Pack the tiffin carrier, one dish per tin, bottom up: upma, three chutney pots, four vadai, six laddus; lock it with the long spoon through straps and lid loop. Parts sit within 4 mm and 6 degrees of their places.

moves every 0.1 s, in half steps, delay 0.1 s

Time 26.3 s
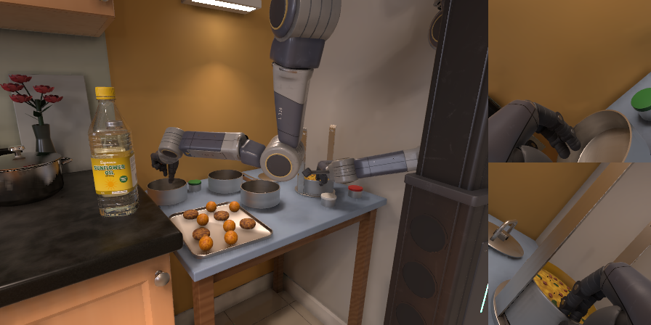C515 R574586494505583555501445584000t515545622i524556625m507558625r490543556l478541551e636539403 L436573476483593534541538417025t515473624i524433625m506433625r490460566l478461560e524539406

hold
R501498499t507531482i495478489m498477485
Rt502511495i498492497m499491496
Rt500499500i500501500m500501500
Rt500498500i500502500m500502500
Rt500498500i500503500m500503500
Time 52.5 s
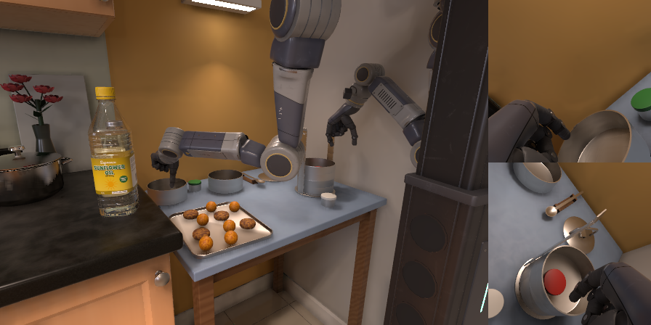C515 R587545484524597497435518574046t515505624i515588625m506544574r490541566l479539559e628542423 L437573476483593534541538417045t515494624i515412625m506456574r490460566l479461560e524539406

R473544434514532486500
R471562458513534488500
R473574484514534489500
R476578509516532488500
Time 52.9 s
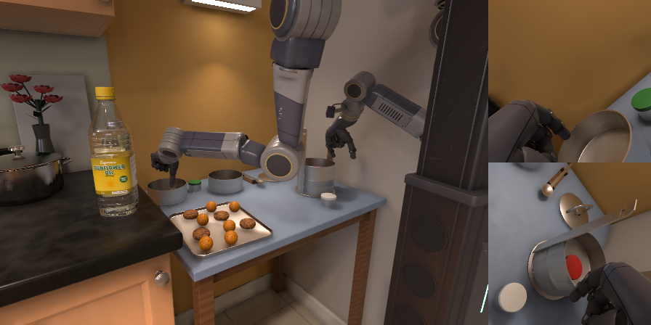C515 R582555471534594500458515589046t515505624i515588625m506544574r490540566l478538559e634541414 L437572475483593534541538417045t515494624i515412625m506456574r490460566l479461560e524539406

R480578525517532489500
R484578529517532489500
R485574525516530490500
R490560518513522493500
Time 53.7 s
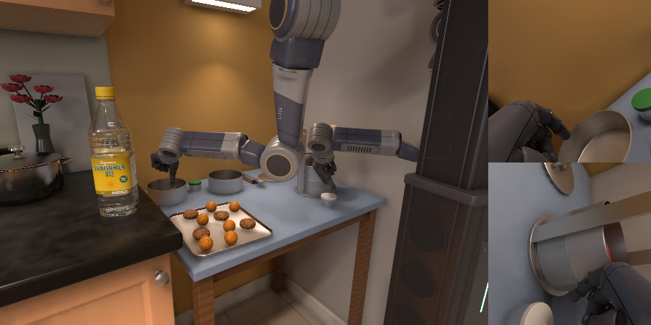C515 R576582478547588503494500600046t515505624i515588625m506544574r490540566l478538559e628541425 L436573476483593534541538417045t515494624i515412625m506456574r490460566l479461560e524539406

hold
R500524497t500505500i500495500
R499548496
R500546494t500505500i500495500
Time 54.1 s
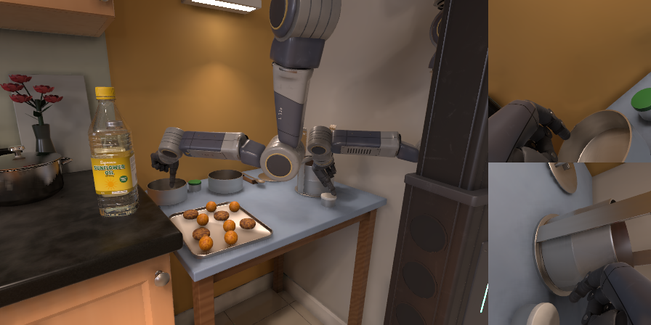C515 R575586478547588503494500600043t515507624i515586625m506544574r490540566l478538559e628541425 L436573475483593534541538417045t515494624i515412625m506456574r490460566l479461560e524539406

R500532497t500505500i500495500
R501518499t500504500i500495500
Rt500504500i500495500
Rt500504500i500495500
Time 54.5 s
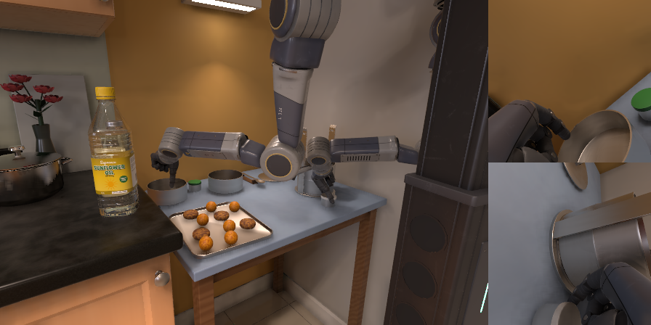C515 R575592477547588503493500600034t515513624i515580625m506544574r490540566l478538559e628541425 L436573476483593534541538417045t515494624i515412625m506456574r490460566l479461560e524539406

Ri500495500
Rt500502500i500497500
Rt501506499i501493499m500500498r500500498l500501498
Rt501508499i501492499m500500497r500500497l501501497
R501496499t501510499i501490499m500500497
R501486499m500500497r500500497l501501497
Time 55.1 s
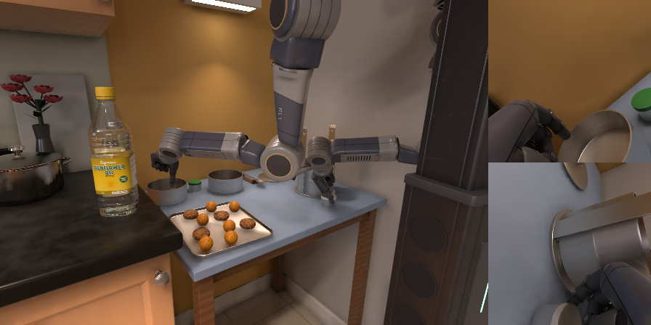C515 R575592477547588503493500600031t515514624i515577625m506544572r490540564l479539557e628541425 L436573476483593534541538417045t515494624i515412625m506456574r490460566l479461560e524539406

R501472499t500510499m500500497r500500497
R501454501501494501500m500500497l500500498
R503436503501486501500m500500497r500501497l500500498
R504416507500480500500
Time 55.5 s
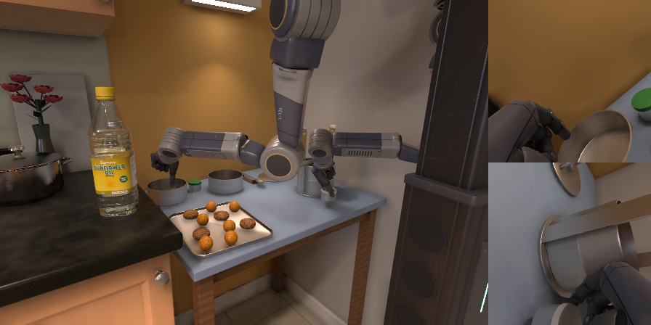C515 R575584478546589505490500600031t515514624i515577625m506544568r490540561l479540554e628541424 L436573476483593534541538417045t515494624i515412625m506456574r490460566l479461560e524539406

R504404510500478500500m500500497r500501497l500501498
R504400516500476500500
R504402524500476500500m500500497r500501498l500501498
R505408540500476500500
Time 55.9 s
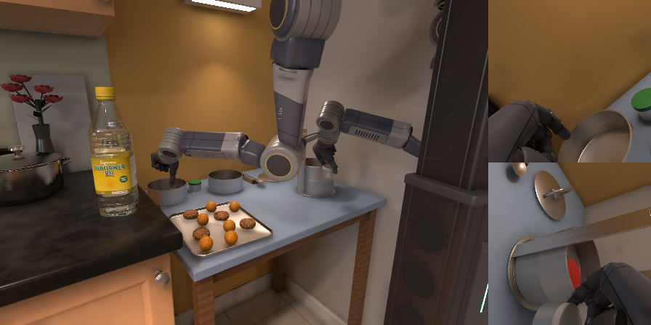C515 R575564481545589512473500596031t515515624i515576626m506544565r490541558l478541552e630541422 L436573475483593534541538417045t515494624i515412625m506456574r490460566l479461560e524539406

R507416554500476500500
R510434571501476499500m500501499r500501499l500501500
R511456584501476499500
R514486587500476500500
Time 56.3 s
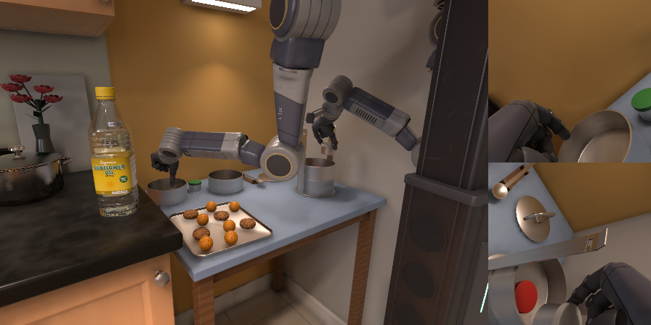C515 R577548495542588520456500590031t515515624i515576626m506544563r490543556l478542551e626541428 L436573476483593534541538417045t515494624i515412625m506456574r490460566l479461560e524539406

R515514585500476500500
R516540577500476500500
R514558564501478501500
R509558538501482501500
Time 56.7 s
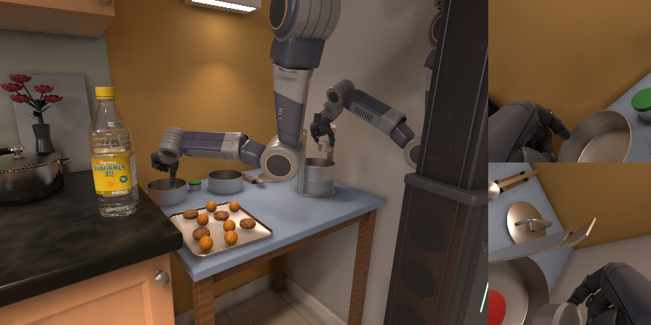C515 R579552514538589527441501581031t515515624i515576625m506545563r490543556l478542551e625541432 L436573476483593534541538417045t515494624i515412625m506456574r490460566l479461560e524539406

R504546516501488501500
R501526501
R503510497500498500500
hold
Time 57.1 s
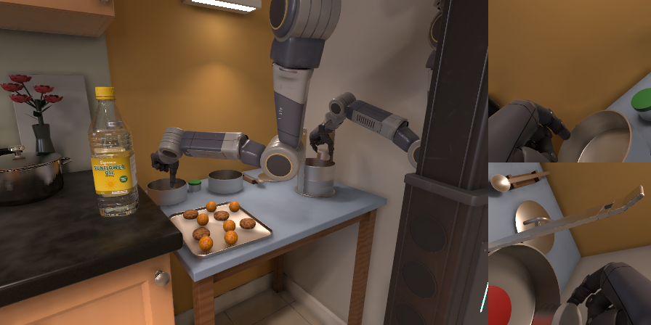C515 R580560517535589530435500576031t515515624i515576625m506545563r490543556l478542551e627541428 L437572475483593534541538417045t515494624i515412625m506456574r490460566l479461560e524539406

hold
R499522499501500499500
R497544500503498500500
R497554500
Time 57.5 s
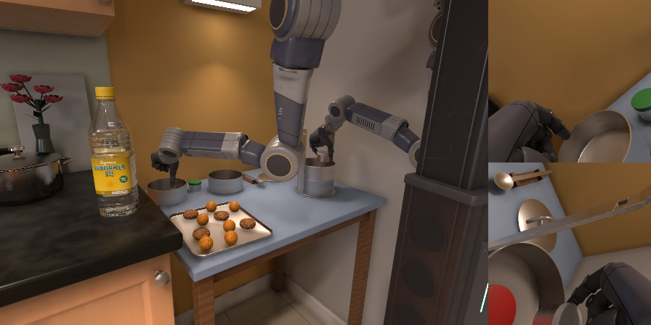C515 R580564518536588531435500576031t515515624i515576625m506545563r490543556l478542551e627541427 L437573476483593534541538417045t515494624i515412625m506456574r490460566l479461560e524539406

R501552499500500500500
R501538499
R501524499
R501512499
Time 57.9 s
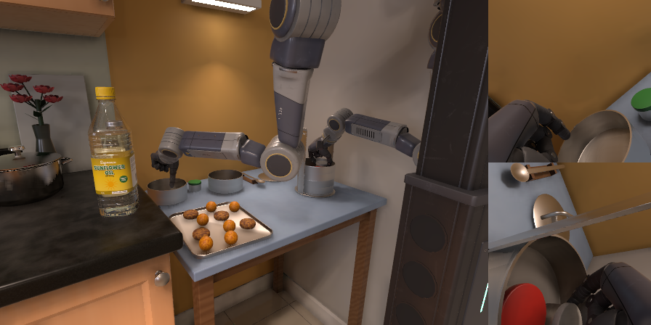C515 R580574518536588531434500575031t515515624i515576625m506545563r490543556l478542551e628541424 L437572476483593534541538417045t515494624i515412625m506456574r490460566l479461560e524539406

hold
hold
hold
hold
Rt500507500i501494499 L503480514493504504500
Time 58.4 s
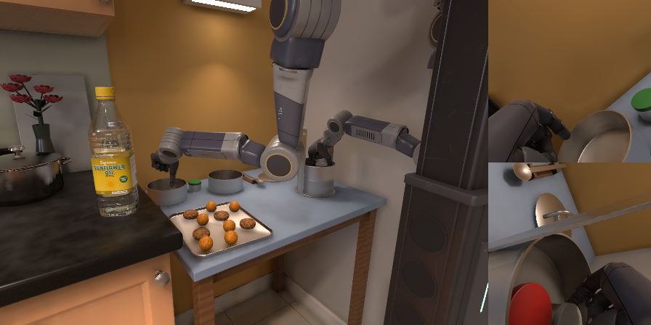C515 R580575518536588531434500575031t515515624i515576625m506545563r490543556l478542551e628541424 L436572476483593534541538417045t515494624i515412625m506456574r490460566l479461560e524539406

Rt500502500i500498500 L504460533484508507500
Rt500499500i500501500 L506444550477512511500
R501496499t500498500i500502500 L510438560471514514500
R501476499t500497500i500503500 L520442575471514516500
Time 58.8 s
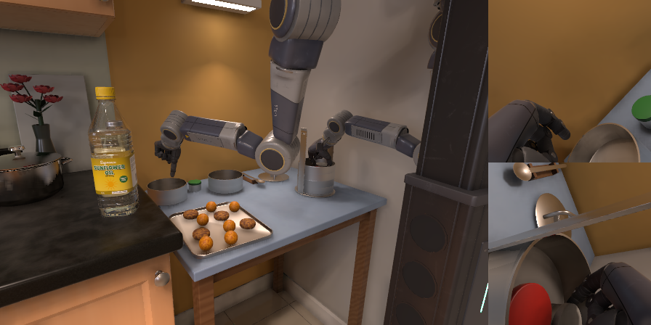C515 R580575518536588531434500575033t515513624i515578626m506545563r490543556l478542551e628541424 L437564483479595523533528410045t515494624i515412625m506456574r490460566l479461560e522536412

R501454499t500496500i500504500 L530458585473514518500
R499440499503498503500t500491500i500511500m500499505r500499502l501498503 L539484590473516521500
R493434501505498509500t500494500i500509500m500500506r500498506l500499503 L546510589477518522500
R474430511511496517500i500505500m500500506r500499504l500499504 L547540580481520524500
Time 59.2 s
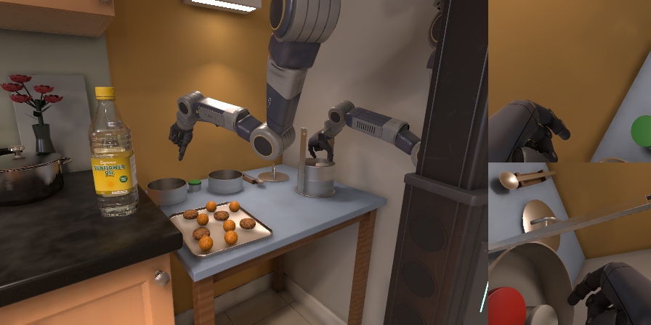C515 R579565518534588533434498575043t515507624i515586626m506544565r490542557l478541553e627541425 L443558502467594505519512403045t515494624i515412625m506456574r490460566l479461560e520530424

R453428518517492523500m500500506r500499503l500499502 L540564567484520524500
R439434523518492527500m500499505r500500502l501498504 L530582549488522522500
R429440527519492529500m500499504l501499504 L522590532493522521500
R420446527521492530500r500500502 L512578513494518517500e500502497
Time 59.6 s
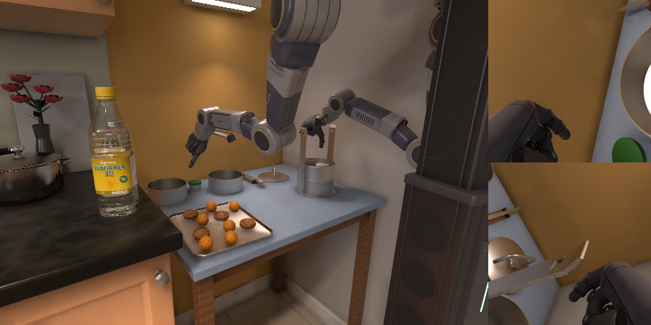C515 R567550523516588544432477570046t515505624i515588626m506544573r490541562l478539557e626541430 L451572515452588501502502400045t515494624i515412625m506456574r490460566l479461560e520528427

R416454522519494529500m500500501r500500502 L504554501497514511500e499500499
R412464515518494527500r500500502l500500501 L503526497500508506500
R405476508518494527500r500500502 L501508496
R402490497515496527500
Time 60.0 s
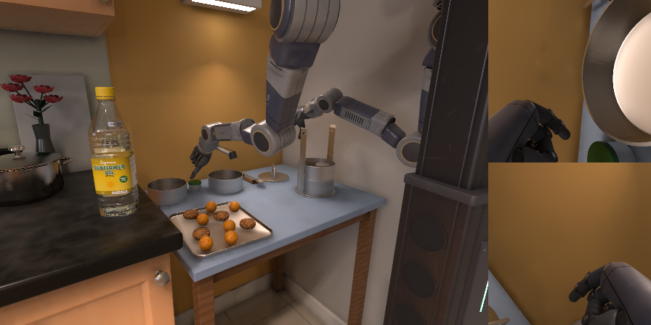C515 R547541529495582557437454562046t515505624i515588626m506544574r490541564l479539559e623540436 L452582517446584504493500400045t515494624i515412625m506456574r490460566l479461560e520529427

R403502488514498526500r500499501
R406516480514498526500r500499501e477494514
R410532470512496524500
R429548460510496521500
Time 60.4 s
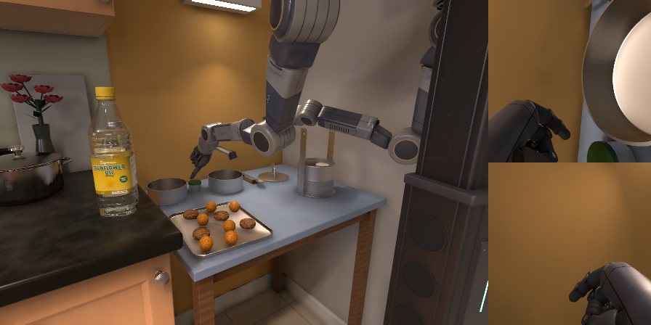C515 R525542526479574564446437555046t515505624i515588626m506544574r490540566l478539559e617539440 L451582517446584504493500400045t515494624i515412625m506456574r490460566l479461560e520529427

R450564448508498520500
R480576442507500521500
R504580441505498520500
R521582441504498518500
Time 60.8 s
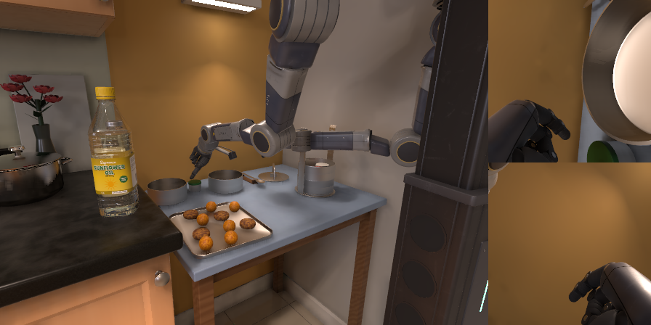C515 R516557515468566568455426551046t515505624i515588626m506544574r490540566l478539559e616539437 L451582517446584504493500400045t515494624i515412625m506456574r490460566l479461560e520529427

R532582444502498520500
R535580444502498520500
R533574448503498517500
R525556459501498513500
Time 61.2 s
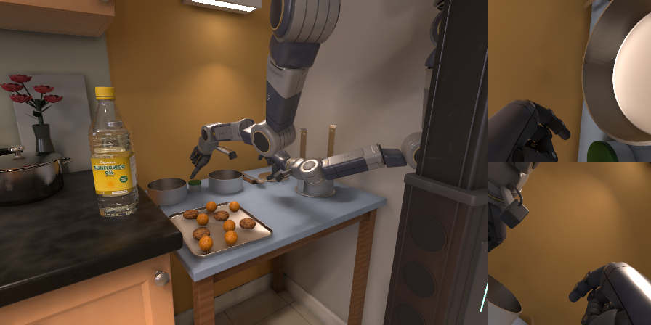C515 R522575503459560569464420548046t515505624i515588626m506544574r490540566l478539559e622541431 L451582517446584504493500400045t515494624i515412625m506456574r490460566l479461560e520529427

R516538471500498508500
R507520485
hold
hold
